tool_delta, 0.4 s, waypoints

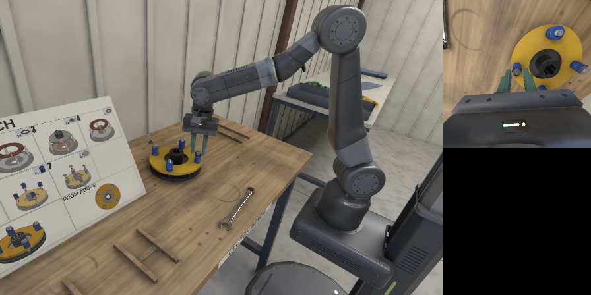R -19 448 755, 0 100 0, -100 0 7, 25. Base. Camera 536, 7 49 87, 99 -13 0

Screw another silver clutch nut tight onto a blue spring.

R500500499500500393500
